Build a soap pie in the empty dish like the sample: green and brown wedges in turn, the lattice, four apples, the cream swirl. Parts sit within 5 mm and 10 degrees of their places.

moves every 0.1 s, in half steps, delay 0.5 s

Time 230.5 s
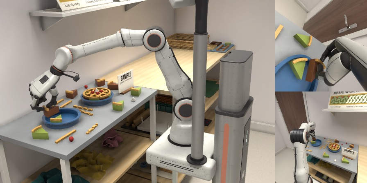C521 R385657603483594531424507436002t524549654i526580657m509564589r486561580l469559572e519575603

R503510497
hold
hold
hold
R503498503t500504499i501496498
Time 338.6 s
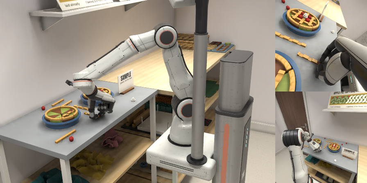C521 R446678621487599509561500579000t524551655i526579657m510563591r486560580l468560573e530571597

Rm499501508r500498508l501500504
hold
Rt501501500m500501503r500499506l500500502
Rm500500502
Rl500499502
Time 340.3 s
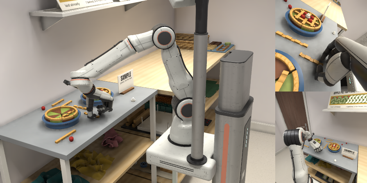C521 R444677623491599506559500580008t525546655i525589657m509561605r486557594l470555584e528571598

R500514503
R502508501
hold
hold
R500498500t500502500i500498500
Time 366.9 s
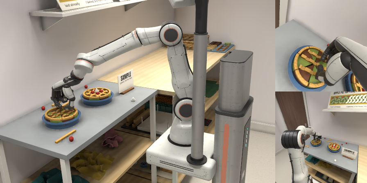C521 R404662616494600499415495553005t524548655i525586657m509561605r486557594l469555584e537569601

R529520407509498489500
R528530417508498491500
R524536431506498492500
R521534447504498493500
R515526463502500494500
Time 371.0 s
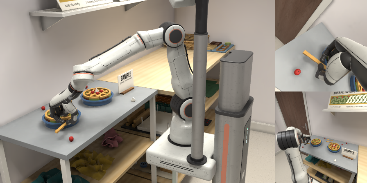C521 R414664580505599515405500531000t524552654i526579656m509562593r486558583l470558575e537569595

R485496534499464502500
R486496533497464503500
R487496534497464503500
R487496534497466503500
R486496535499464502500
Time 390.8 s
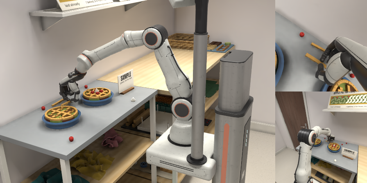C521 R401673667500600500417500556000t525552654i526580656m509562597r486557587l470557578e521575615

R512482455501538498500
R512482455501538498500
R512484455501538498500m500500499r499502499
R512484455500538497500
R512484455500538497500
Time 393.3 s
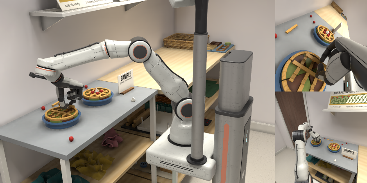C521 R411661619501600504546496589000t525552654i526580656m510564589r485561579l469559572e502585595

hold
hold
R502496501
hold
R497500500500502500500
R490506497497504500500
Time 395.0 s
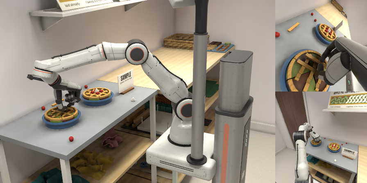C521 R409664618501600502548498588000t525552654i526580656m510564589r485561579l469559572e499587595

hold
hold
R503498500
R501500498
hold
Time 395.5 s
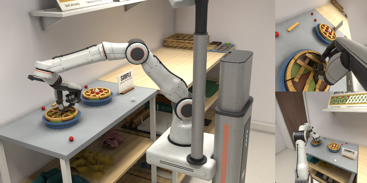C521 R409665619501600502548498588000t525552654i526580656m510564589r485561579l469559572e499587595

R501500498
hold
hold
hold
R504498498502502504500
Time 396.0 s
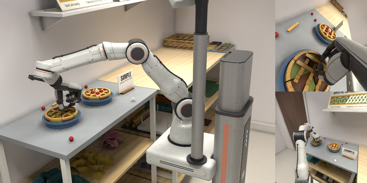C521 R409665619501600502548498588000t525552654i526580656m510564589r485561579l469559572e499587595

R505500497502504507500
R507500498504502508500
R507500501504500508500
R507500498503500505500
R507500498
R503500500
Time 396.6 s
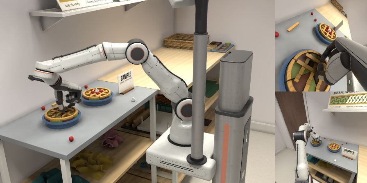C521 R409665619500600503548498588000t525552654i526580656m510564589r485561579l469559572e499587595

hold
R500498503497500497500
R499500504497500495500
R497500503497500495500
R499498502t499507498i501493497
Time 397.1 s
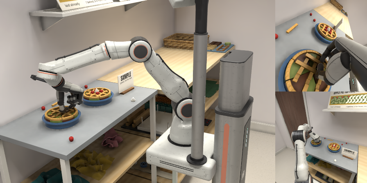C521 R410666618495600505549498587000t525552654i526580656m510564589r485561579l469559572e502584595

hold
R506498499
R506498499498500499500
R504498498497500495500
R503498500496500492500
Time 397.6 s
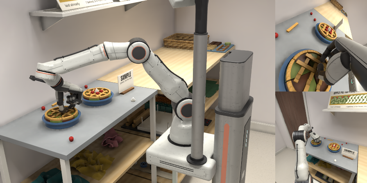C521 R409666619498600503549498587000t525552654i526580656m510564589r485561579l469559572e500586595

R503498500497500495500
hold
R502498501
R499498502
R497498500502502501500
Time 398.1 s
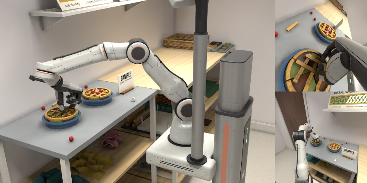C521 R410666618500600502549498587000t524552654i526580657m510564589r485561579l469559572e499587595

hold
R503498500
hold
hold
Rt501504498i501494497
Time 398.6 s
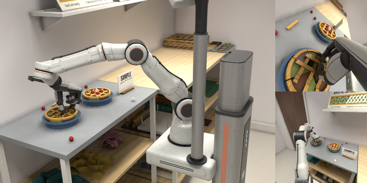C521 R409666618503600500549498587000t523552654i526580657m510564589r485561579l469559572e498588595

Rt500501499i500498499
Rt500499500i500501500
Rt500499500i500502500
Rt500498500i500502500
Rt500497500i500503500
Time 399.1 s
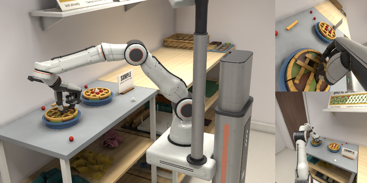C521 R409666618502600501550498587000t523552654i526580657m510564589r485561579l469559572e498588595

Rt500497500i499504500m500499503r500499502l500499502
Rm500499508r500498506l500498505
Rt501499500m499499508r500498505l502496506
Rm499500509r500498509l501498507
Rm500500503
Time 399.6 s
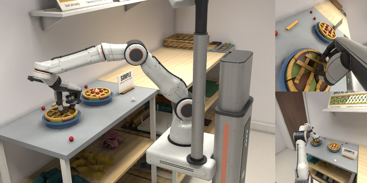C521 R409666618502600501550498587002t523550654i526582657m510564589r485561579l469559572e498588595

Rm500500503r500499506l500501504
Rm500500503l501500502
Rl501500502
Rm500500503l501499501
R503496500m500500503
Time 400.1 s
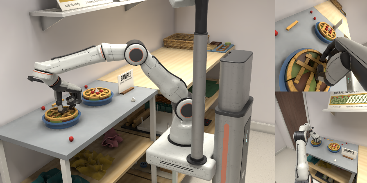C521 R409666618502600501550498587005t524547654i525586657m509562599r486557589l469556580e498588595

R502484501m500500502
R501472506
R495464519500498503500m500500501r500500501l500500501
R486464535503494505500
R474480559505490509500
R464498577506490515500
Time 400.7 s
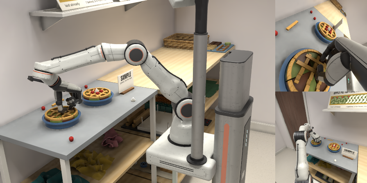C521 R409666618502600501550498587005t524547654i525586657m509562604r486557593l470555584e498588595

R461512590506488518500
R460516592506488518500
R460522592506488518500
R460526589507488519500
R462528586507488519500
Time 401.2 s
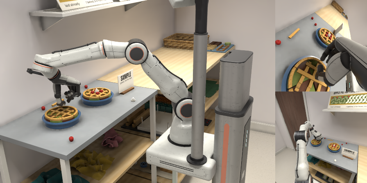C521 R405659626498600503546498589005t524547654i525586657m509561605r486557594l470555584e498587597

R465528583506488518500
R468524572504490517500
R475518558503494515500
R484512541504496511500
R491508529504496508500
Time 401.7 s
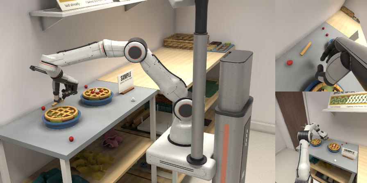C521 R393664650484598507537499593005t524547654i525586657m509561605r486557594l470555584e498588605

R496504515
hold
hold
hold
hold
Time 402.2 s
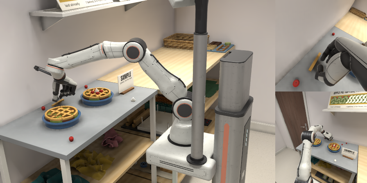C521 R384670668472596508529500596005t524547654i525586657m509561605r486557594l470555584e497589611

hold
R501500498
hold
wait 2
R492500504t500498500i500502499
R479504506
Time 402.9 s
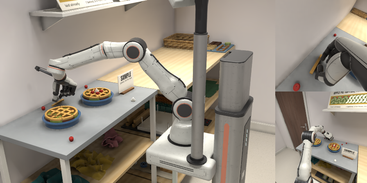C521 R383671670470595509528500596005t524547654i525586657m509561605r486557594l470555584e497589612

R472508508
R471506507
R471506507
R474510507
R486518504
R502524501
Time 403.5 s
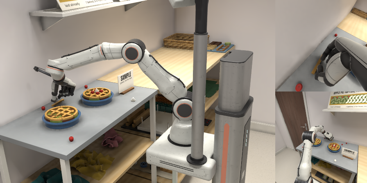C521 R381672670470595509528500596007t524546654i525588656m509562605r486557594l470555584e495591612

R518516497
R529504493
R535496490
R536498491
R535498493
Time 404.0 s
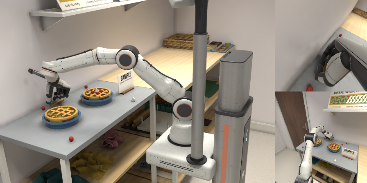C521 R374675672471595509528500596008t524546654i525588656m509562605r486557594l470555584e488598613

R532498493
R528498492
R522498495
R514498499
R506498499
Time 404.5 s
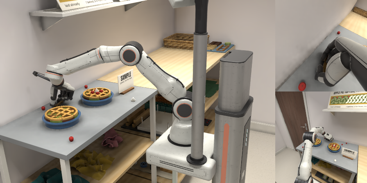C521 R380678670469595509528500596008t524546654i525588656m509562605r486557594l470555584e494592612

hold
hold
R499484502
R497468500500498500500
R503456500498492499500
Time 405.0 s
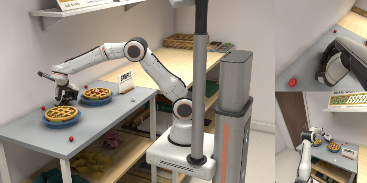C521 R386678668469595509528500596008t524546654i525588656m509562605r486557594l470555584e498588611

R510456501498484499500
R518472500498476496500
R524488499499468494500
R524496499499464494500
R521496500499462494500
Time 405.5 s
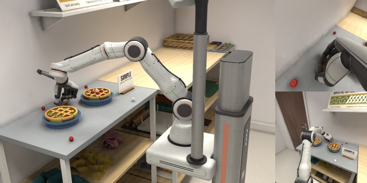C521 R386674668470595509527500596008t524546654i525588656m509562605r486557594l470555584e499588611

R520496501501464493500
R517496501501464493500
R514496502501464493500
R513496503499464494500
R510496503501462496500
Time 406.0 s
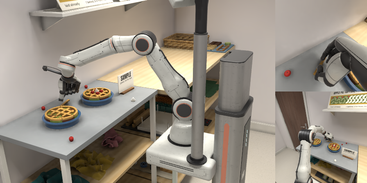C521 R390669667474596500499500600008t524546654i525588656m509562605r486557594l470555584e508581611

R509498505502462494500
R507498504502464494500
R505496504502464494500
R502496504504464495500
R501496506504464495500
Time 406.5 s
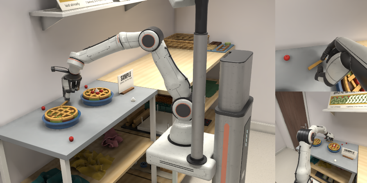C521 R394669667482598493465500594008t524546654i525588656m509562605r486557594l470555584e516577612

R499498507504462495500
R496498507504462498500
R495498506504464498500
R494496508504464498500
R491496508504464498500
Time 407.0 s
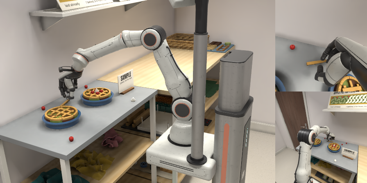C521 R396669668491599493435500576008t524546654i525588656m509562605r486557594l470555584e519576614

R489498509504466498500
R491498508504470498500
R493500505503476500500
R495498503502482501500
R496498505502488501500
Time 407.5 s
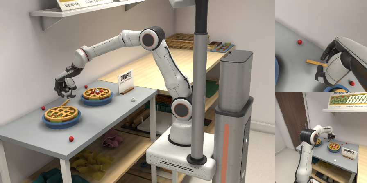C521 R394669670498600496412500548008t524546654i525588656m509562605r486557594l470555584e517577618

hold
hold
R501498498500500500500
hold
hold
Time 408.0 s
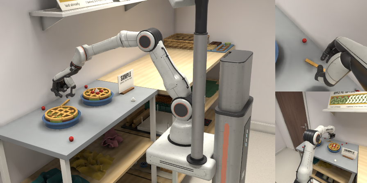C521 R392669672500600500403500526008t524546654i525588656m509562605r486557594l470555584e514580622

R506506505
R508516512
R507526514
R507530511500498500500
R505528507
R503524503
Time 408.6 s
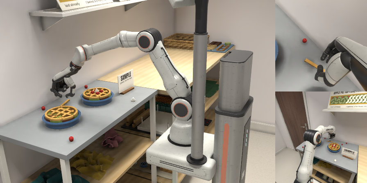C521 R391669672500600500403500525008t524546654i525588656m509562605r486557594l470555584e514580622

R503518500
R503514500
hold
Ri500500501
hold
